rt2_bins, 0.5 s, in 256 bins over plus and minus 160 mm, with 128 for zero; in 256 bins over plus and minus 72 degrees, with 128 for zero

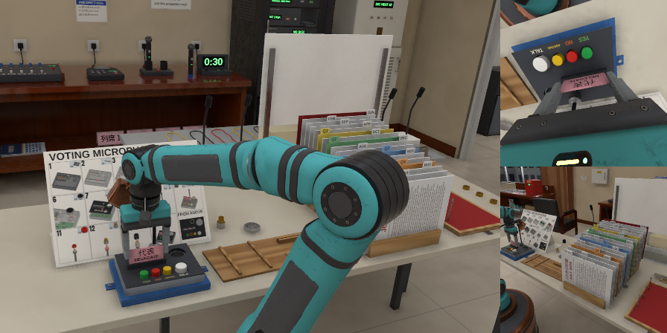R 284 208 88, -1 -1 -100, -32 95 0, 83. Base. Camera -781 103 737, 92 -12 -37, -10 -99 7

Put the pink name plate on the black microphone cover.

0 128 127 127 128 128 128 35 128 128 128
